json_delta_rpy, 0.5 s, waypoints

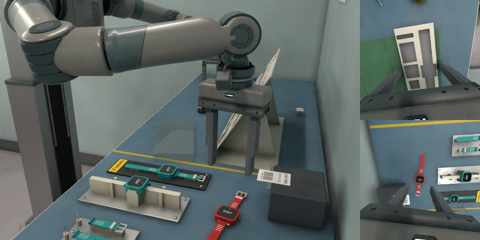R 696 -491 136, 0 0 -100, -97 26 0, 70. L 530 438 17, 0 0 -100, -100 -3 0, 126. Base. Camera 753 -1089 472, -24 89 -38, 97 26 -1

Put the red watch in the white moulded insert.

{"left": {"position": {"x": -0.1, "y": -0.2, "z": 41.7}, "rotation": {"roll": 0.0, "pitch": -0.1, "yaw": 0.0}}, "base": {"forward": 0.1, "left": 0.2, "turn_left": 0.0}}
